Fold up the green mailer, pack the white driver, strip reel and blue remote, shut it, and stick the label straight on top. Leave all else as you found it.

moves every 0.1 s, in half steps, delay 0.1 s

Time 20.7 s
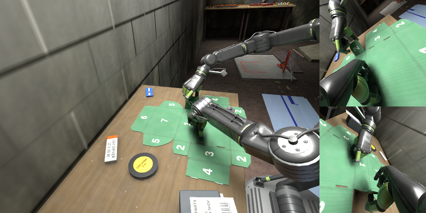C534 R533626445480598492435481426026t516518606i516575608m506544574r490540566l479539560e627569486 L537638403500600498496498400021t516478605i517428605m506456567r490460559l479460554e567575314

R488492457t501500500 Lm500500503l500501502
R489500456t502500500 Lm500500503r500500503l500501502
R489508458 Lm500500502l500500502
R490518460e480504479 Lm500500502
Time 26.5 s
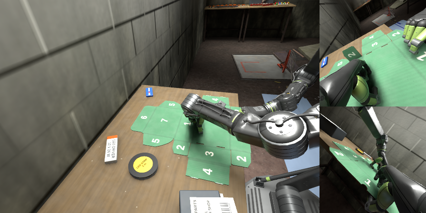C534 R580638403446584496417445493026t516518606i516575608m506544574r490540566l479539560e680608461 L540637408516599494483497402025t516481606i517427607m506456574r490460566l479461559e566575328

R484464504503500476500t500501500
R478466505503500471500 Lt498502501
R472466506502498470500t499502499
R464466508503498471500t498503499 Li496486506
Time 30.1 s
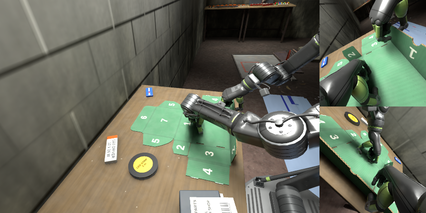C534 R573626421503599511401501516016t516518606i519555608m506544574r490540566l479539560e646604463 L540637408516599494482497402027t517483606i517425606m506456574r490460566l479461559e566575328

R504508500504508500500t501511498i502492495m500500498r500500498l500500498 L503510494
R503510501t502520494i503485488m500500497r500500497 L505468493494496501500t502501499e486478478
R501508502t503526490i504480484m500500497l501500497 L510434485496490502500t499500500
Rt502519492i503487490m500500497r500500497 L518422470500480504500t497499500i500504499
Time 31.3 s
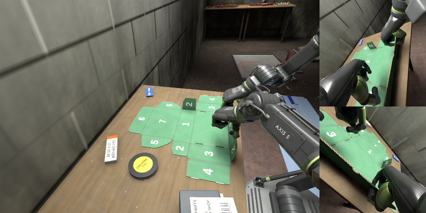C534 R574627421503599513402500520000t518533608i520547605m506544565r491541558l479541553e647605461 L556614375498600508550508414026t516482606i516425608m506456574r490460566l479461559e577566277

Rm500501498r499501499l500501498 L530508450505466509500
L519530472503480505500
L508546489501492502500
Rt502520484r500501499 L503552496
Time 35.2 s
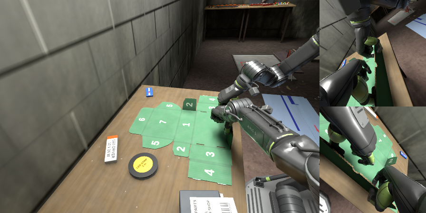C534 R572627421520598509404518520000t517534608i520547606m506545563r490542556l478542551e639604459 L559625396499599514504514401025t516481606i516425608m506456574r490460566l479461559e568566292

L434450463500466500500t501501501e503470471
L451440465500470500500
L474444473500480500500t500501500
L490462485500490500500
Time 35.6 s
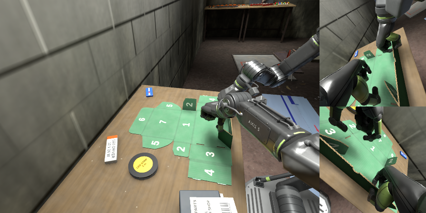C534 R572627421520598509404518520000t517534608i520547606m506545563r490542556l478542551e639604459 L547614389497599514525514404026t517482607i516425608m506456574r490460566l479461559e569561286

L496478493
L499490498500498500500
hold
Rt501520484i505479482r500501500
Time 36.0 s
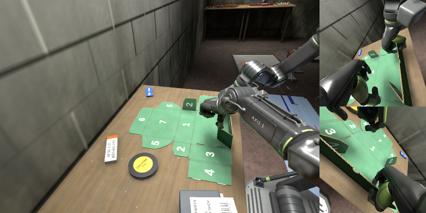C534 R572627421520598509404519520000t517534608i520547606m506545563r490542556l478542551e639604459 L545610387496599514528514405026t517482606i516425608m506456574r490460566l479461559e569558284

hold
Rt501518489i504483487 L500498500
R504504500t500506496i501494496 L493498492499502503500
R504500500t500499500i500501500r500499500 L485500485500504504500
R505498502t501497500i500502501 L481500481500506504500
R503494501t500494499i499504501 L481500481500506504500
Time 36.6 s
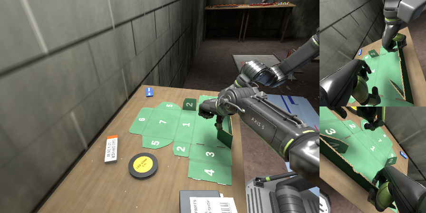C534 R572627421521597509404519520000t517533608i520548606m506545563r490543556l478542551e639604458 L544611386495599514526515405026t517482606i516425608m506456574r490460566l479461559e570558283

R503484501t499484498i497522501m500499505r500499502l500498504 L483500482502506504500
R502470499500498500500t496480500i496527501m500498507r500498506l500499503 L483500482502506504500
R496456500498490501500t498484501i497521500m500498507r500500505l501498506 L483500482500504504500
R488446502496480502500t499493502m500500506r500499503e471476518 L481500483500504504500
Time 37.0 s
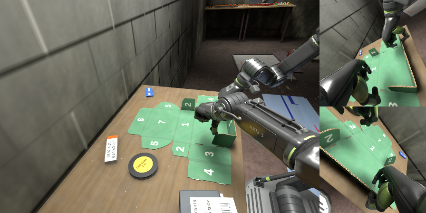C534 R573624421521597509404519519021t516519607i517566608m506544567r490541558l478540553e638603458 L539611381493599515521516404026t517482606i516425608m506456574r490460566l479461559e571557280

R478460505495468503500t501503499m500501504r500500502l500500503 L481500483500506504500
R469480506495456503500t501507498m500501503r500500502l500500502 L483500482
R466492505493450504500t501506498r500500502l500500502 L481500483501504502500
R463496504491448505500m500500501r500500502 L482502485502504504500
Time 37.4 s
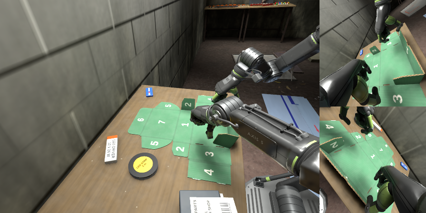C534 R567616422518598510402518495029t516515608i516575607m506544573r490541563l478540557e633598463 L534612377491598515518517403026t516482606i516425608m506456574r490460566l479461559e572556279

R464498506491448505500r500500502 L482506487
R462498505491446505500r500500502l500500501 L480510493499502503500
R462498505491446505500 L479512495e492500511
R463498507491446505500 L480512497
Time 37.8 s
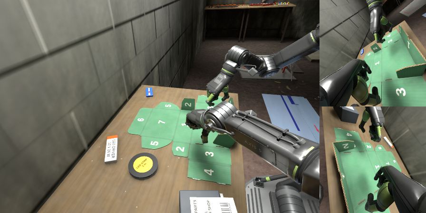C534 R558616423511599510411514456026t516518607i516575607m506544574r490541565l479539559e631593468 L529613375489598516515518403026t516482606i516425608m506456574r490460566l479461559e573557278

R464498506491448505500 L480510497
R464500506493448504500 L482514496
R465504503493448504500 L481514494
R468512504494452506500 L479512495501498502500
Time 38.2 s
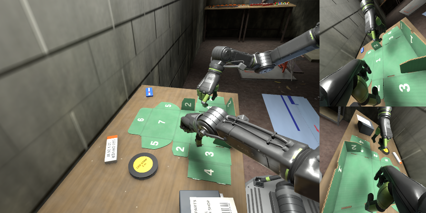C534 R549616424505600507436509424026t516518607i516575607m506544574r490541566l478539560e625588469 L524617374489598516515518403026t516482606i516425608m506456574r490460566l479461559e571558281

R475532504496464505500 L479512495
R484552504496476502500 L480512497
R494568501498488501500 L480512497
R499572503 L480512497
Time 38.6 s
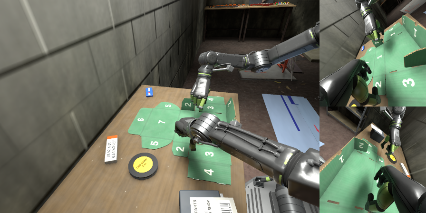C534 R543623424502600503460504408026t516518607i516575607m506544574r490541566l478539560e619586465 L519620373488598516515518403026t516482606i516425608m506456574r490460566l479461559e571561283

R503564501 L482514496
R503550501 L482514496
R503538501 L482510496
R503528501 L483508498501498502500
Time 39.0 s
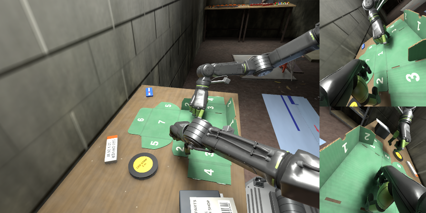C534 R543637424502600503461504408026t516518607i516575607m506544574r490541566l478539560e621590462 L514624372488598516516518403026t516482606i516425608m506456574r490460566l479461559e570563286

R504524503 L489506497
R504526503i499502502 L493504499
Ri499502503
hold
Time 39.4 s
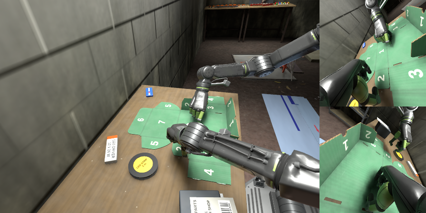C534 R543639424501600503461503408025t516519606i517574606m506544574r490541566l478539560e621590461 L512625371487598517516519403026t516482606i516425608m506456574r490460566l479461559e570565288

L498500501
Ri499502504
Ri499503504
hold
Ri499504505 L498500501
hold
L498500501
R506528503i498505505
Ri498506505
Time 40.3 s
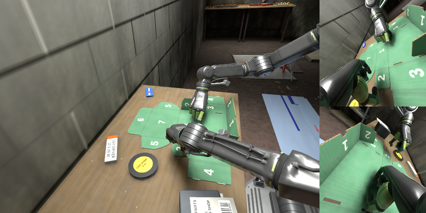C534 R542639424500600502461502408025t517518606i517573606m506544574r490541566l478539560e620590461 L511625371487598517516519403026t516482606i516425608m506456574r490460566l479461559e570565288

Ri497507505
Rt499500501 L498514501
L496540500
Ri497508506 L496552500498498501500
L497544499
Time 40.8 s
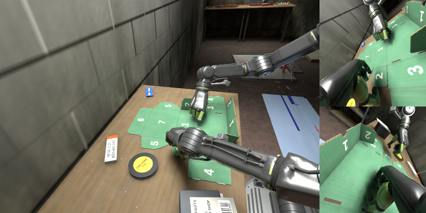C534 R542639424500600502461502408025t516518606i517573606m506544574r490541566l478539560e621590461 L511629371487598517516519403026t516482606i516425608m506456574r490460566l479461559e570567289

Ri497509506 L498530501
L498524501
Ri497510506 L500516504
Ri497511506 L501510511e495498507
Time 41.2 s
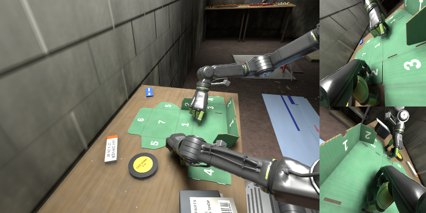C534 R542639424500600502461502408025t516519606i517573607m506544574r490541566l478539560e621590461 L510637371487598516517518403026t516482606i516425608m506456574r490460566l479461559e571571292

L502510517
L505508518t501500501
Ri497512506 L506508515
L505506513t503500501
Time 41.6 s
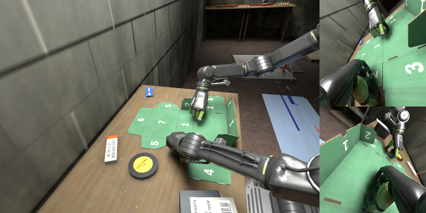C534 R542639424500600502461501408025t516519606i517573607m506544574r490541566l478539560e621590461 L511637373486598516517518403026t515482606i516425608m506456574r490460566l479461559e570570293

Ri497513506 L504502516t502500501
L503496514t503499500
L505488513
Ri497514506 L505480513
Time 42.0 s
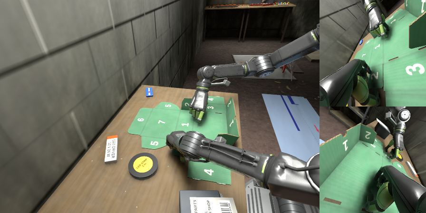C534 R542639424500600502461502408025t516519606i517573607m506544574r490541566l478539560e621590461 L511636374486598515517518403028t515484608i516425608m506456574r490460566l479461559e569570293

L504472516t503497498
L506468519t504496498
Ri497515506 L507466526
L509468529t504495498
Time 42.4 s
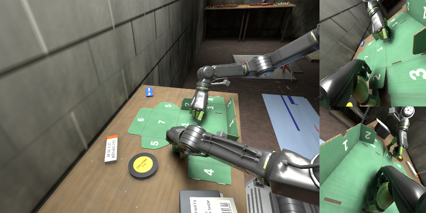C534 R542639424500600502461502408025t516519606i517573607m506544574r490541566l478539560e621590461 L511631374486598516517518403028t515484608i516425608m506456574r490460566l479461559e569567292

Rt500499501 L506476519504500498500t504495498
L503490496509500500500t504495498
Ri496515505 L496508477514502501500
Ri496515505 L493524467515502503500
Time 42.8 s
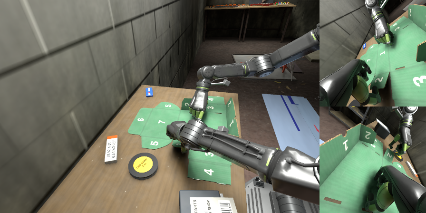C534 R542639424500600501461501408025t516519606i517574607m506544574r490541566l478539560e621590461 L512626376486597520516522404024t518479605i516425608m506456574r490460566l479461559e569566290

L495534473510500501500t498502501
R504528503 L497542490504500500500
L500538509t497503501e501516515
Rt500497502 L504524523
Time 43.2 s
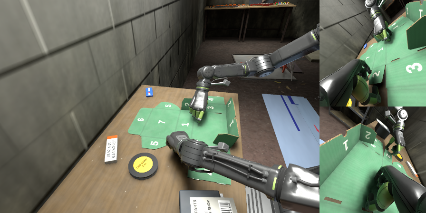C534 R543639424500600501462501408025t516520606i516574606m506544574r490541566l478539560e621590461 L511634372486595526515529405025t517480606i516425608m506456574r490460566l479461559e573573289

L504506528
L506500528
L504490525498500501500t501500500
L501478518495498498500
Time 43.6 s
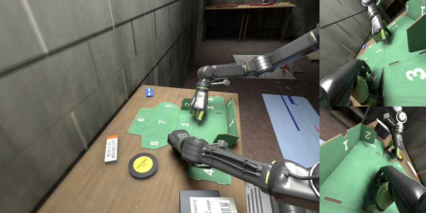C534 R543639424500600502462502408025t516519606i516574607m506544574r490541566l478539560e621590461 L512635377486595526515528405026t516482606i516425608m506456574r490460566l479461559e572574292

Rt500496502 L500468513492498498500
L501466515490498499500t501500500
L503466521490500499500
Ri496515505 L504468532492500498500
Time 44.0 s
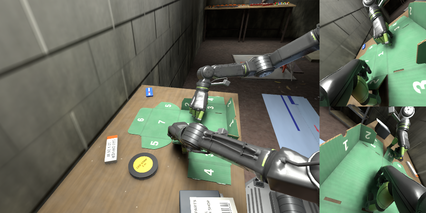C534 R542639424500600502462502408025t516519607i516575607m506544574r490541566l478539560e621590461 L513629380486597520517522404026t517482606i516425608m506456574r490460566l479461559e569568293

L508474539495500498500t500499500
L510480543e483478523
L508486544497500499500e485484527
Rt500496501i497515505 L508494544t499499500e489492526
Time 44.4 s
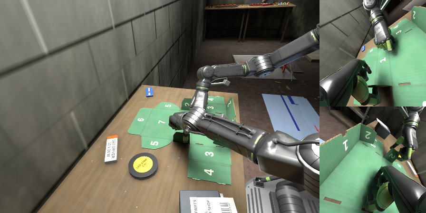C534 R542638424500600502462502408025t516519607i516575607m506544574r490541566l478539560e621590461 L515624388487598517517519403026t517482607i516425608m506456574r490460566l479461559e565563297

L510504543
L507510542
Rt500495501 L508518539
Ri497514505 L508528535
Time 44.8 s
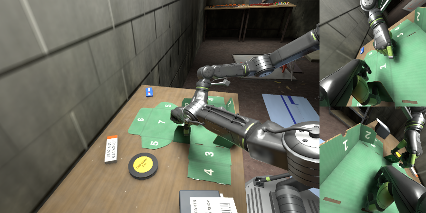C534 R542638424500600502462502408026t517519607i516576607m506544574r490541566l478539560e621590461 L517625398487598516517518403026t516482607i516425608m506456574r490460566l479461559e563563303

L506532528
Rt499495501i497513505 L504534520
L503532514
L502528508
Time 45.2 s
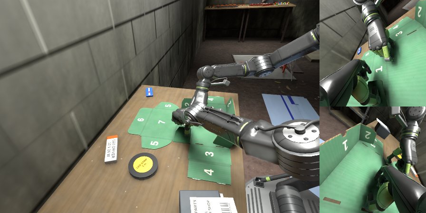C534 R542638424500600502462502408026t517519607i516576607m506544574r490541566l478539560e620590461 L519632403488598516517518403025t516481607i516425608m506456574r490460566l479461559e563567309

Rt500495501 L499520503
L498508501
Ri497512505 L498494496
L497474490
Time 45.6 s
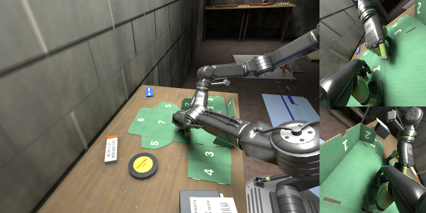C534 R542638424500600502461502408026t517519607i516576607m506544574r490541566l478539560e620590461 L519634404487598516517518403025t516481606i516425608m506456574r490460566l479461559e564569311

L492458481t500501500e495470471
Rt499495500 L491454471e495468466
Ri497511505 L494450455
Ri497511506 L495442437499504498500
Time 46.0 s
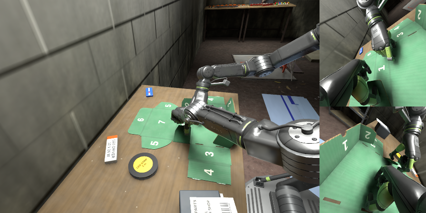C534 R542638424500600502462502408026t517519607i516576607m506544574r490541566l478539560e620590461 L518626399487598516517518403026t516481606i516425608m506456574r490460566l479461559e563564306

Rt499499500i499501502 L498446421501508497500
Rt500504499i501496500m500500498r500500498l501500498 L506466410500512496500
Rt500507499i501493499m500500497r500500497 L514492404498514496500
Rt500507499i501494499m500500497l501500497 L519512401498516496500e532500437
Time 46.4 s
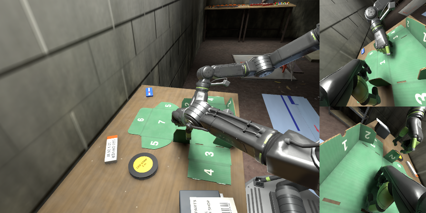C534 R542639424500600502461502408026t517518606i516575606m506544574r490541565l479539559e620590461 L518617383489598516512518402026t516482606i516425608m506456574r490460566l479461559e566559292

Rt499505500i500497501m500500497r500500497 L522526402498516496500e535502442
Rt500503500i500501501m500500497r500500497l500500497 L523532401498516496500
Rt499501501i499502502m500500497 L523532405498516496500
Rm500500497r499501498l500500498 L520530412496514497500
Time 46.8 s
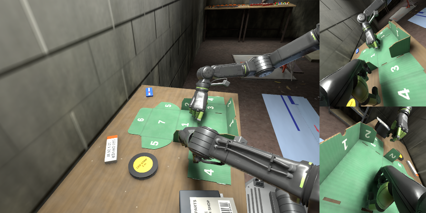C534 R542639424501600503461503408021t517521605i517570605m506544570r491540562l479539556e620590461 L522621361493598516501516401026t516482606i516425608m506456574r490460566l479461559e574560278

Rt499498502i499503503l500501499 L515522432496512497500
Rm500500501r500501500l500501500 L510512460
Ri499504503m500500502r500500502l500500501 L505504484
Rm500500503l500500502 L501502497500502500500
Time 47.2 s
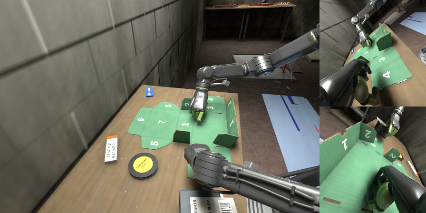C534 R542639424500600503461503408020t517522605i517570605m506544568r490541560l479540555e620590461 L526626345496599515493515401026t516482606i516425608m506456574r490460566l479461559e579561272

Rm500500503r500499503
Rl501500502 L499500503
Rm500500502
Rr500500501 L501512502
L502536504
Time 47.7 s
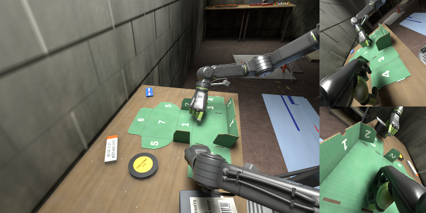C534 R542639424501600503461503408020t517522605i517570605m506544571r490540563l479540557e620590461 L526627345496599516492515402026t516482606i516425608m506456574r490460566l479461559e579561271

Rm500500501r500500501l500499501 L503546505
Rt500498502 L501538506
L500528504e496506509
L499522503
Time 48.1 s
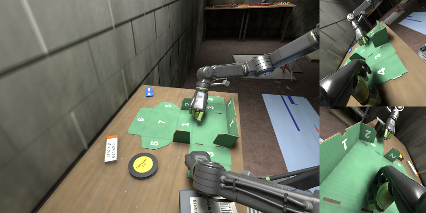C534 R542639424501600503461503408020t517522605i517570605m506544572r490540564l479539558e620590461 L526635346496599516492515402026t516482606i516425608m506456574r490460566l479461559e579565274

L501514506
L504508511
L506508519
L508508523
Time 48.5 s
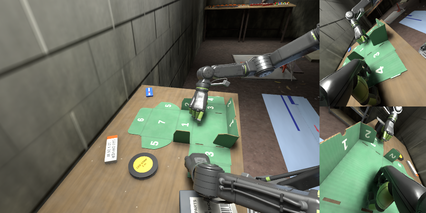C534 R542639424500600503461503408020t517522605i517570605m506544573r490540564l479539558e620590461 L526637346495599515492515401026t516481606i516425608m506456574r490460566l479461559e579566275

L508506523
L509506525504502498500
L510500526508502498500t501498500
L509494525514502497500t501496499
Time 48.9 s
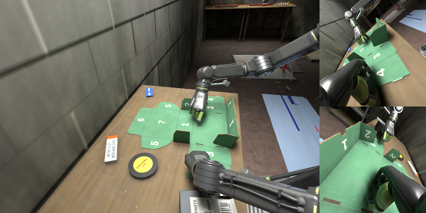C534 R542639424500600504461503408021t517521605i517570605m506544573r490540564l479539558e620590461 L526637348495599515492515401029t515485607i516425608m506456574r490460566l479461559e578565275

L508486523519502497500t502494499
L507476521521502497500t502493498
L508468523526502497500t502492497
L508464523529502498500t502490496
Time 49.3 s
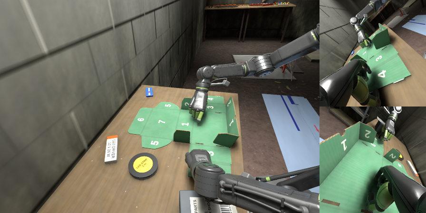C534 R542639424501600504461504408021t516521606i517570605m506544573r490540564l479539558e620590461 L527634350496597525492525404032t516487609i516425608m506456574r490460566l479461559e580567274

L509464525529502498500t501489495
L508466527526504497500t501490495
L510468531521504497500t502492496
L511470537517502498500t501495498
